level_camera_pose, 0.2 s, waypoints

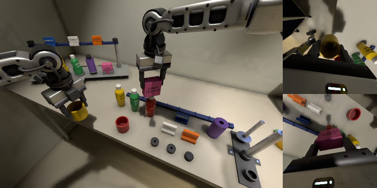R 41 268 361, 0 100 0, -96 0 -27, 69. L -248 336 283, 0 100 0, 50 0 87, 59. Base. Head 0 42. Camera 485, 0 67 74, 100 0 0
R510567340500600500404500473069 L438584321500600500550500587059 B500500500 E500500

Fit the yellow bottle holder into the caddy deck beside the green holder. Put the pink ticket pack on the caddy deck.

R510567340500600500404500473066 L438584321500600500550500587054 B500500513
